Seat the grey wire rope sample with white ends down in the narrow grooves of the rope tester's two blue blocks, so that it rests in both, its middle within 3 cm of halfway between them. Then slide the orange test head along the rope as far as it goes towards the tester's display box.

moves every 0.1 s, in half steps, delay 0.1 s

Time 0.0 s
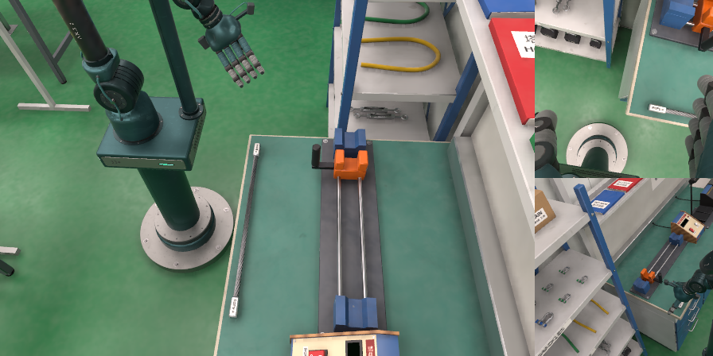C554 R476679482550586496513488402126t500424645i535574647m512574647r488574647l465574647

hold
R500502494498498501500t500503500i500496500m500496500r500496500l500496500
R497506482494496502500t500507500i500493500m500493500r500493500l500493500
R496514463488492502500t500510500i500491500m500491500r500491500l500491500
R496520446482488503500t500510499i500490499m500490499r500490499l500490499
R495526427476482505500t500509499i500490499m500490499r500490499l500490499
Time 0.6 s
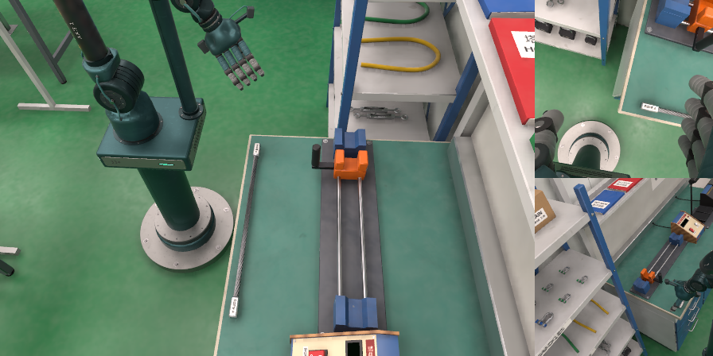C554 R475681478549587494517483403114t500432645i535565647m512565647r488565647l465565647

R494530412472478506500t500508500i500490500m500490500r500490500l500490500
R492534402471476507500t500507499i500490500m500490500r500490500l500490500
R491534400469476508500t500507499i500489500m500489500r500489500l500489500
R491536399467476509500t500507499i500489500m500489500r500489500l500489500
R491534400467476509500t500508500i500489500m500489500r500489500l500489500
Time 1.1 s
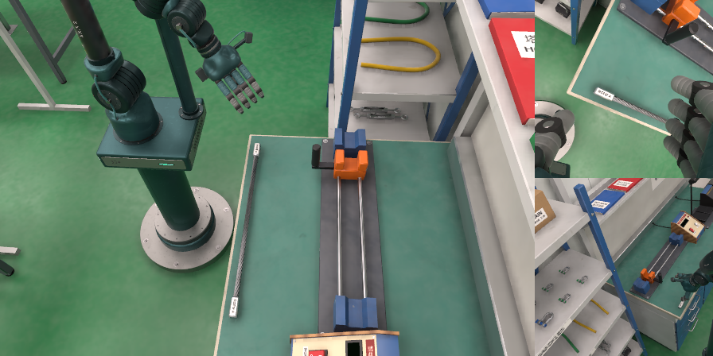C554 R474689456547587483536464414087t500443645i535548646m512548646r488548646l465548646

R493536400468478510500t500509500i500489500m500489500r500489500l500489500
R491536400468478512500t500510500i500488500m500488500r500488500l500488500
R492538402468478512500t500511500i500490500m500490500r500490500l500490500
R492540402468476512500t500511500i500495500m500495500r500495500l500495500
R495546405469476514500t500511500i500497500m500497500r500497500l500497500
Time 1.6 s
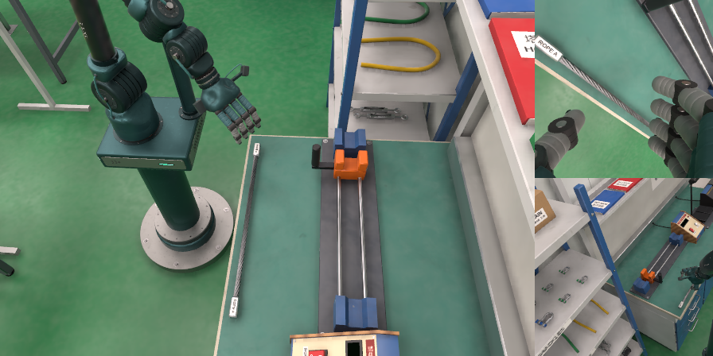C554 R472697431543585469555448435061t500454645i535532647m512532647r488532647l465532647

R498550411470478516500t500511500
R499548421477478519500t500500499i500499500m500499500r500499500l500499500
R500542434492478523500t500508498i500496499m500496499r500496499l500496499
R502538445504476526500t500502500i500499500m500499500r500499500l500499500
R504538449511476528500t500505500
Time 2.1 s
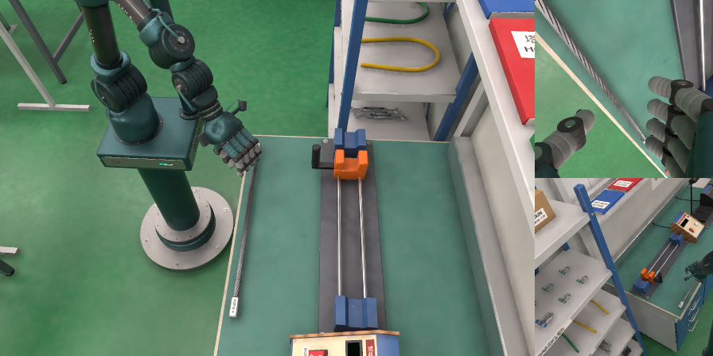C554 R471708412537586464575450456048t500463644i535529646m512529646r488529646l465529646

R504538455513476529500i500499500m500499500r500499500l500499500
R504538455513476529500t500512498i500496499m500496499r500496499l500496499
R506540455513476529500t500501500i500501500m500501500r500501500l500501500
R507544457515476528500t500500501
R508546458517476528500t500498501
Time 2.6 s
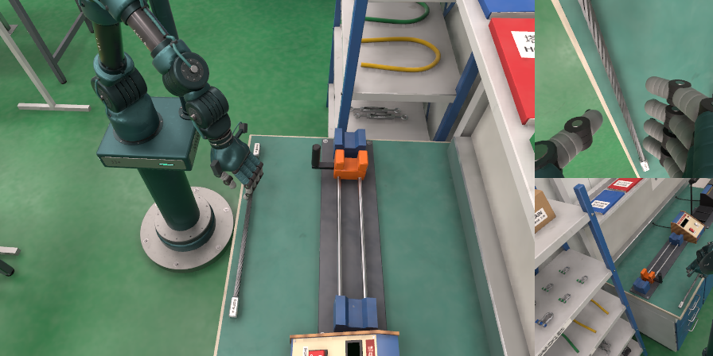C554 R472718401520596480592474470041t500469644i535528646m512528646r488528646l465528646

R508546458518474525500
R506544461518476523500
R506540466516478519500
R505530474512484515500
R504522481508488510500
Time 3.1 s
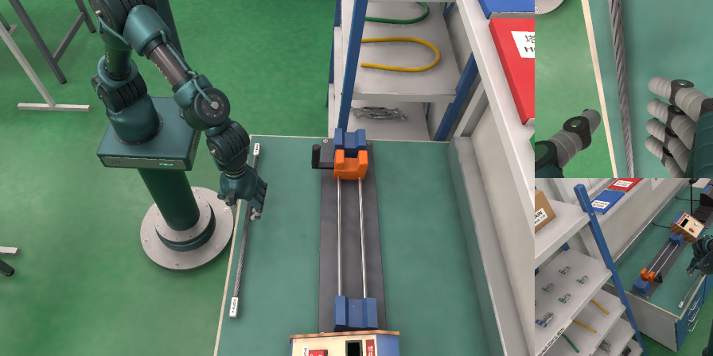C554 R473729392504600497599496487044t500468644i535530646m512530646r488530646l465530646

R503512490505492507500
R500506496
hold
hold
hold
R501514502t500502500i500498500m500498500r500498500l500498500
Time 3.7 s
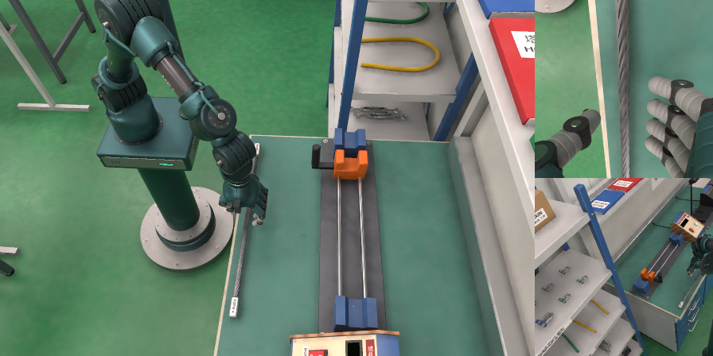C554 R473731390500600500600500491044t500468644i535530646m512530646r488530646l465530646

R501528502t500505500i500495500m500495500r500495500l500495500
R501540502
R500540500t500505500i500496500m500496500r500496500l500496500
R502536499t500505500i500496500m500496500r500496500l500496500
R500528500t500505500i500496500m500496500r500496500l500496500
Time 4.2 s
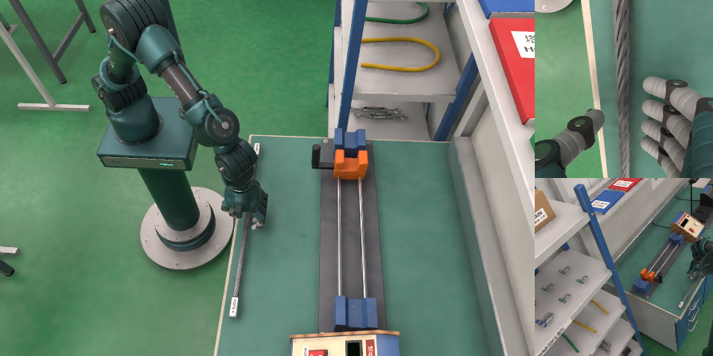C554 R473738391500600500600500491035t500472644i535525646m512525646r488525646l465525646

R500520500t500505500i500496500m500496500r500496500l500496500
R500512500t500505500i500496500m500496500r500496500l500496500
R500506500t500505500i500496500m500496500r500496500l500496500
Ri500496500m500496500r500496500l500496500
Rt500505500i500496500m500496500r500496500l500496500
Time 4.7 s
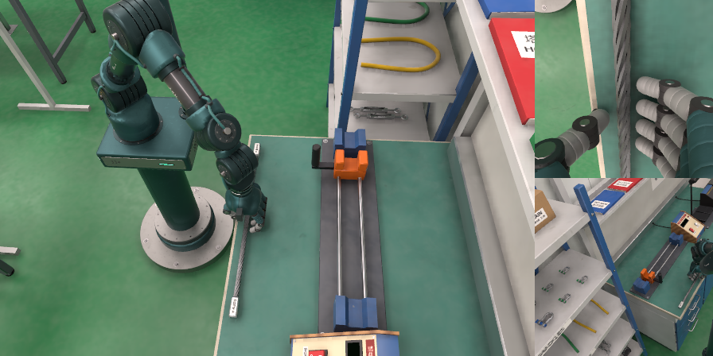C554 R473741390499600500600501491024t500477644i535519646m512519646r488519646l465519646

R502508499501500497500t500505500i500496500m500496500r500496500l500496500
Rt500505500i500496500m500496500r500496500l500496500
Rt500505500i500496500m500496500r500496500l500496500
Rt500505500i500496500m500496500r500496500l500496500
R501508502t500506500i500495500m500500501r500500501l500501500
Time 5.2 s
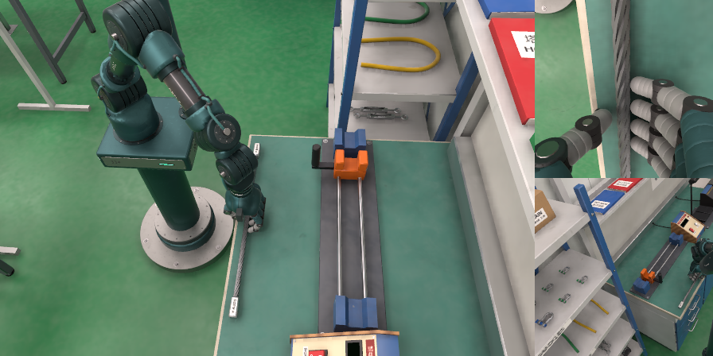C554 R473741390500600500600500491017t500479645i535514646m512514646r488514646l465514646

Ri500495500m500501500r500501500l500501500
Rt500506500i500501500
Rt500506500i500501500
Rt500506500
Rt500506498i500497499m500498500r500498500l500498500
Rt500516493i500492497m500494498r500494498l500494498
Rt500525487i500488495m500490496r500490496l500490496
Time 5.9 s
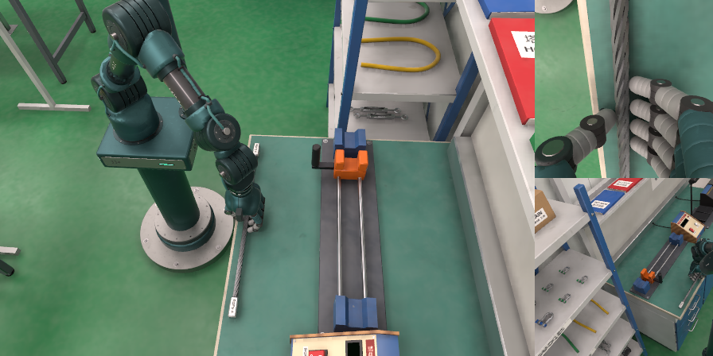C554 R473741390500600500600501491012t500483645i535513647m512513647r488513647l465513647

Rt500527485i500487495m500489496r500489496l500490496
Rl500490496
hold
Rm500490496r500490496
hold
R500506500500500500500
hold
R500504500
R501492502
R503476501
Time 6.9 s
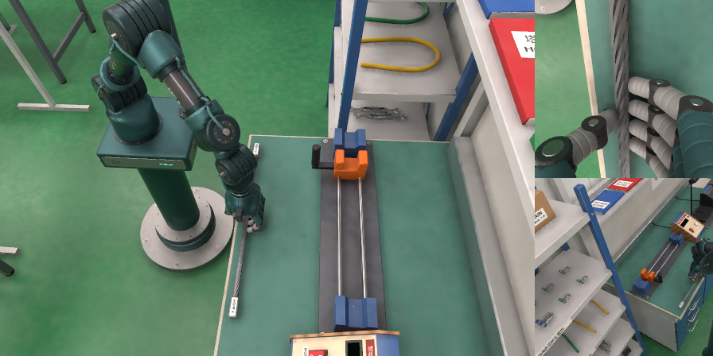C554 R473741390500600500600500491008t500485644i535511646m512512646r488512646l465512646

R506446500499500496500
R512420498498500490500
R516394498498500484500
R525384497499500481500
R537382496498500479500
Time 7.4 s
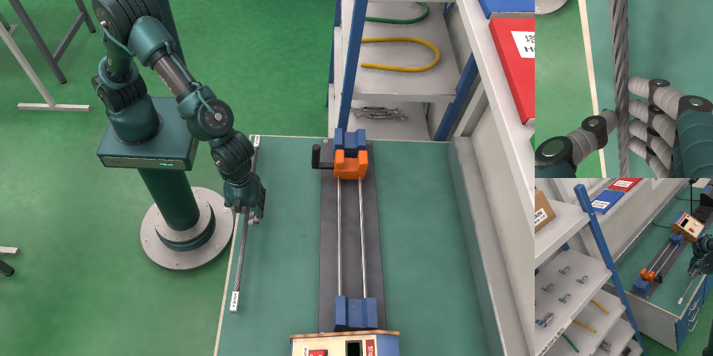C554 R475728390505600499599494491008t500485644i535511647m512512646r488512646l465512646

R549390494498500477500
R571404494499500475500
R589422491498500473500
R603450490499500475500
R612470491497500475500
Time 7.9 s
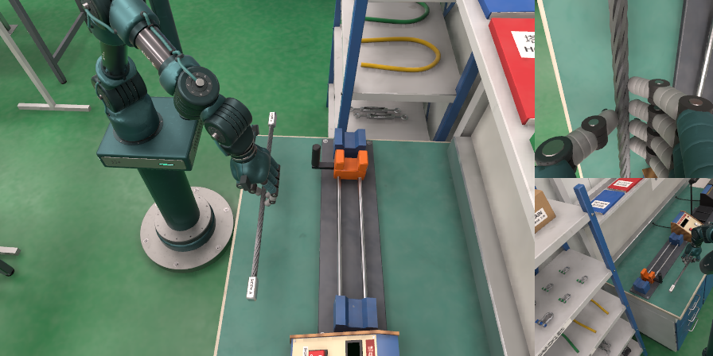C554 R489704389524597498596475491008t500485644i535511647m512512646r488512646l465512646

R618488489498500477500
R620496490498500479500
R622500489501500491500
R620500490501500504500
R614510490501500513500t500525487r500489496l500489496
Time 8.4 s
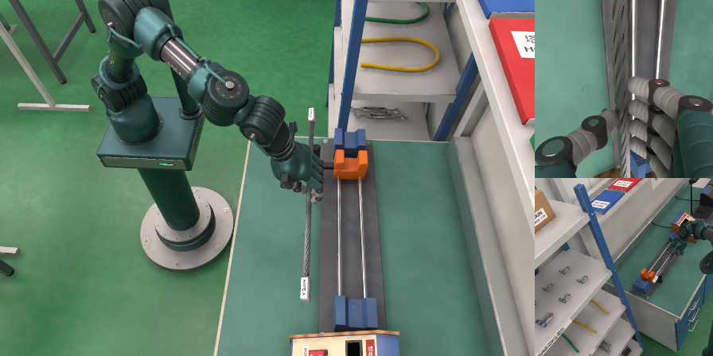C554 R518700386539592497591461491008t500485644i535511647m512512646r488512646l465512646

R601520489499500515500
R585534493500500517500
R569550495501500519500
R548558496502500516500
R528552495500500511500
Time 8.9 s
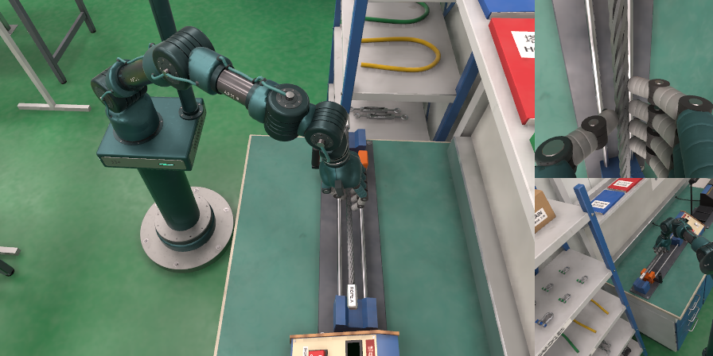C554 R540706384526596498596474491008t500485644i535511647m512512646r488512646l465512646

R512532498500500504500
R504514500
hold
hold
hold
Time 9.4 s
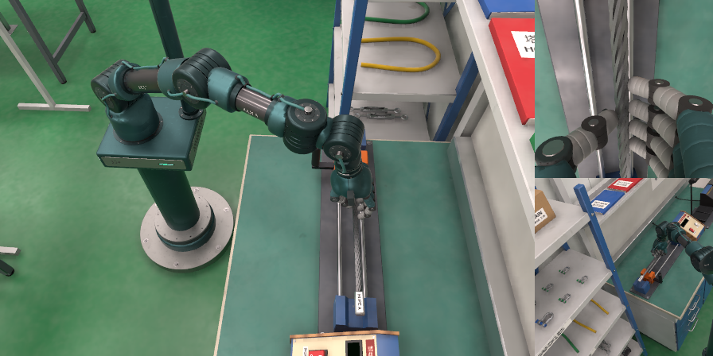C554 R544714384521598498597479491008t500485644i535511647m512512646r488512646l465512646

R500504500
R500512500
R498522501
R498524501500502500500
R498522501
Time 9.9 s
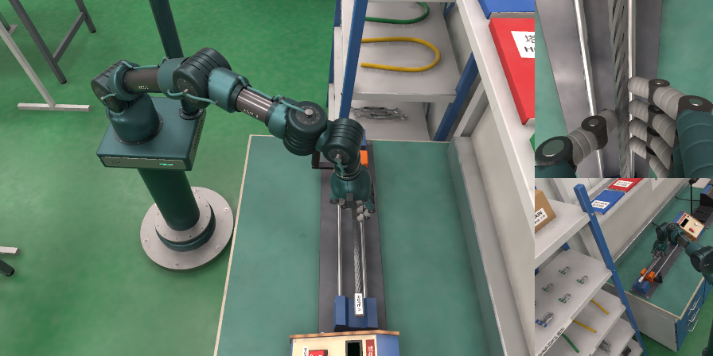C554 R544717384521598498597479491008t500485644i535511647m512512646r488512646l465512646

R500518500
R500516500
R500514500
R500514500
R500510500
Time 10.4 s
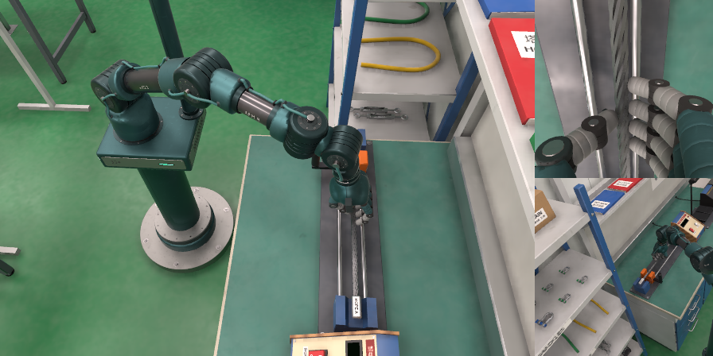C554 R544722384521598498597479490008t500485644i535511647m512512646r488512646l465512646

R498506501t500524488i500487495r500489495l500489495
R498502501
hold
hold
R500506500t500513495i500493498m500495498r500494498l500494498
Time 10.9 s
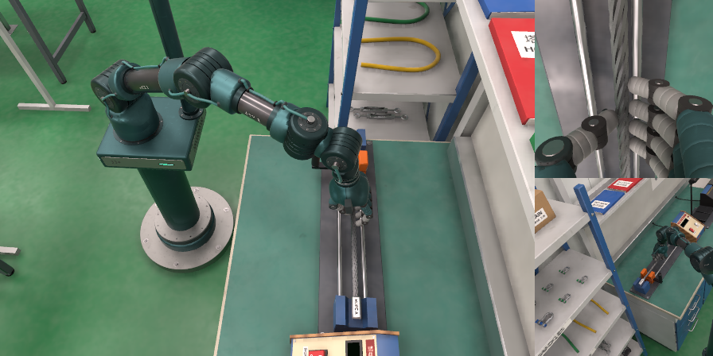C554 R544723384521598498597479490008t500485644i535511647m512512646r488512646l465512646

R500504500t500499500i500499500m500499500r500499500l500499500
R498492501i500501500m500501500r500501500l500501500
R496474501t500499500
R494452507501508497500t500499500i500500499m500501499r500500499l500500499
R491438514504516494500t500498500i500502500m500502500r500502500l500502500
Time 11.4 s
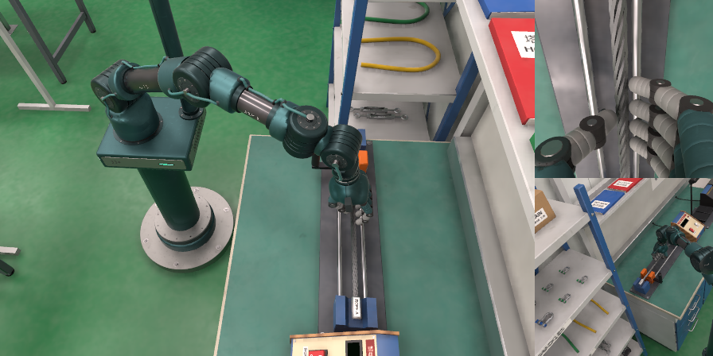C554 R544721384521598498597479490011t500484644i535512647m512513646r488513646l465513646

R482430524505528490500t500494500i500508500m500506500r500507500l500506500
R474428532506534487500t500490500i500511499m500509500r500510500l500509500
R468430540507538484500t500488500i500512499m500512500r500512500l500511500
R466440545509538484500t500487500i500512500m500512500r500512500l500512500
R462452551511538483500t500488500i500511500m500511500r500511500l500511500
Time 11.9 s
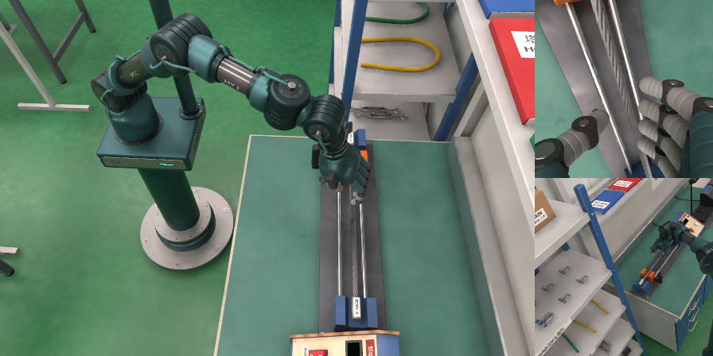C554 R539704391530595496589470465031t500475644i535524646m512524646r488524646l465523646

R458462557511538483500
R453474561511538485500i500504500
R451484566513538484500l500502500
R446492570515536483500
R446494570514536482500
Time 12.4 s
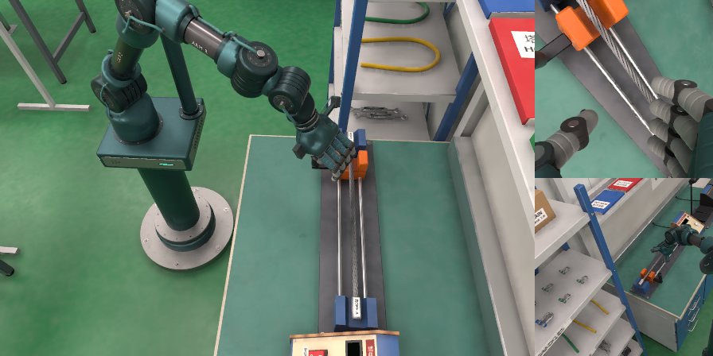C554 R528697405542591493568464436049t500465644i535533646m512532646r488533646l465533646

R445494573515536483500
R446494570515536483500
R446496572517534483500
R449498569519534482500
R458510559519532482500
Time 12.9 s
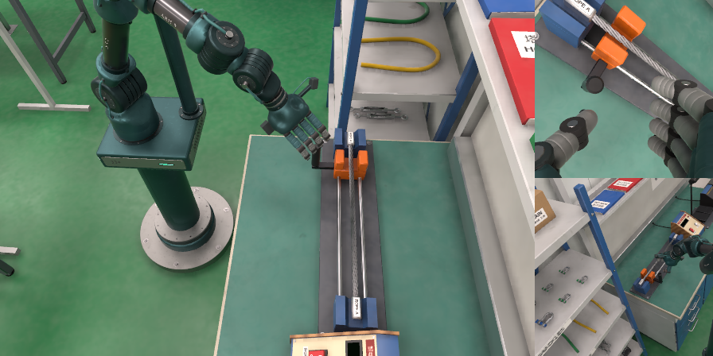C554 R515696423553585490540465415050t500465644i535533646m512533646r488533646l465533646

R476522544518530485500
R495538526518528485500
R508544510516524485500
R513542499513518489500
R512530498508512493500
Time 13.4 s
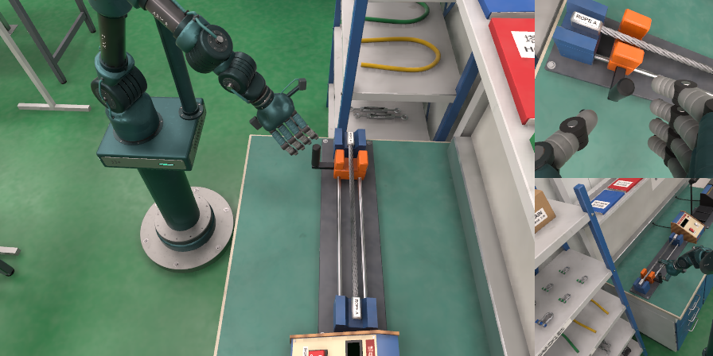C554 R512703430561578488514474404050t500465644i535533646m512533646r488533646l465533646

R506516500
hold
R500502500
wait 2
R510510498502502499500t500503500i500497500m500497500r500497500l500497500
R518520497t500504500i500495500m500496500r500495500l500495500
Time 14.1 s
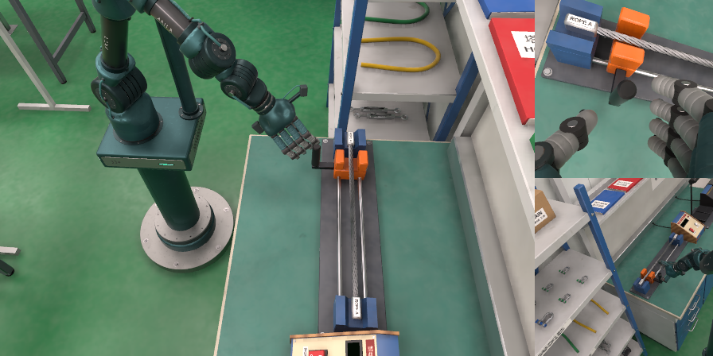C554 R513706430562577488510476403050t500465644i535533646m512533646r488533646l465533646

R526532496t500504500m500496500
R529536497t500505500i500495500m500496500r500495500l500495500
R529538497i500496500m500496500r500495500l500496500
R525530497t500504500i500496500m500496500r500495500l500496500
R519520495t500504500i500496500m500496500r500495500l500496500
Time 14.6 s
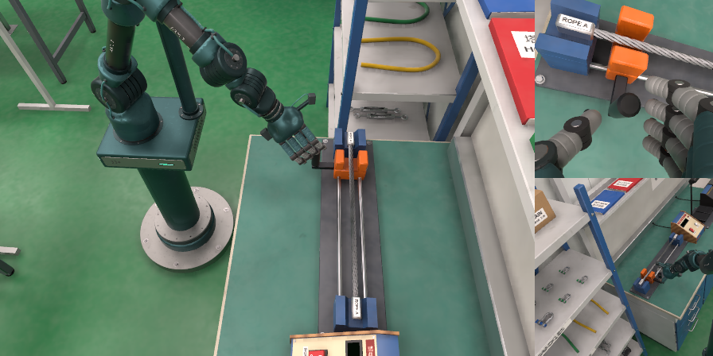C554 R519713429562577488510477403040t500469644i535526646m512527646r488527646l465526646

R514516497t500504500i500496500m500496500r500495500l500496500
R507508497t500504500i500496500m500496500r500495500l500496500
R503504497t500504500i500496500m500496500r500495500l500496500
R499500487t500504500i500496500m500496500r500495500l500496500
R498500477t500504500i500496500m500496500r500495500l500496500
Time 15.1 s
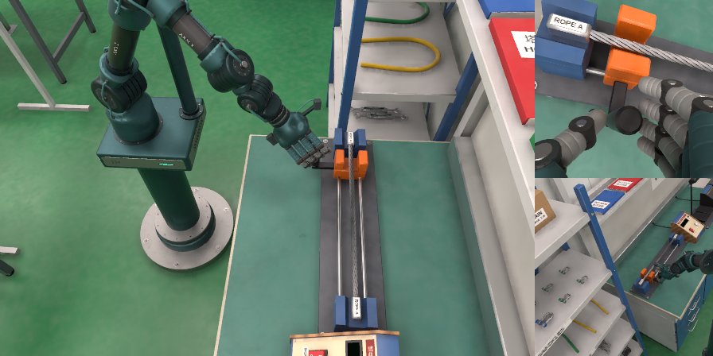C554 R522716429562577488509477403028t500474644i535521646m512521646r488519646l465521646

R495500459t500501500i500496500m500496500r500495500l500496500
R495500442501500497500t500499500i500496500m500496500r500495500l500496500
R493500421t500500499i500496500m500496500r500495500l500496500
R492500407501500497500t500501500i500496500m500496500l500496500
R490502397501500497500t500501500i500496500m500496500l500496500
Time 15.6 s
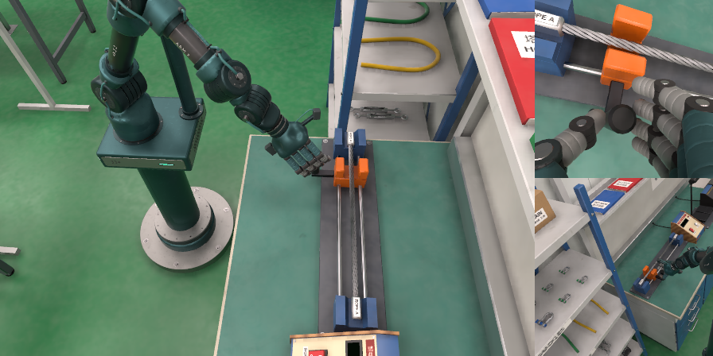C554 R521716418563577489509478403023t500472645i535515646m512515646r488512647l465515646

R490502392503498497500t500501500i500496500m500496500l500496500
R490500390t500504499i500500499m500501500l500500499
R490500390t500514496i500498499m500498499r500496499l500498499
R490500390501500497500t500524491i500494497m500494497r500492496l500494497
R490500390503500497500t500530487i500491496m500491496r500490495l500491496
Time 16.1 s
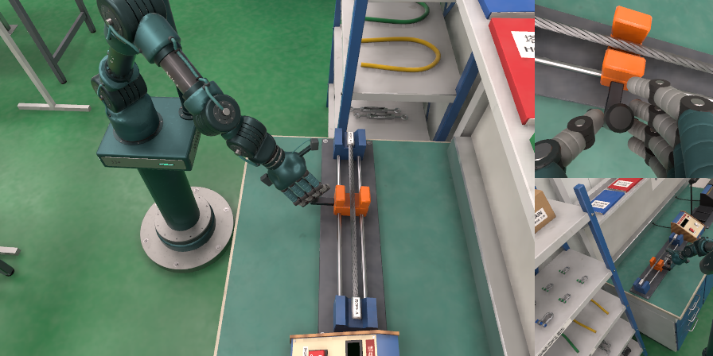C554 R519716394564576490510479403020t500472644i535511646m512512646r488509646l465511646

R491498388503500497500t500526488i500493497r500488495l500493497
R490498390t500525489i500495499m500489496r500485494l500495499
R489498388501498497500m500488496r500483494
R490498392503498497500
R490498397
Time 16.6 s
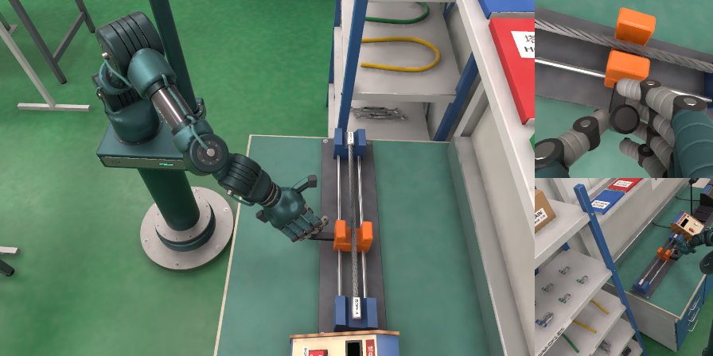C554 R517717371565575492510481402016t500478643i535502642m512512646r488511646l465502642

R491496411503500497500
R493496426
R495498442t500525490i500499500m500488495r500482493l500499500
R495498459
R497498471
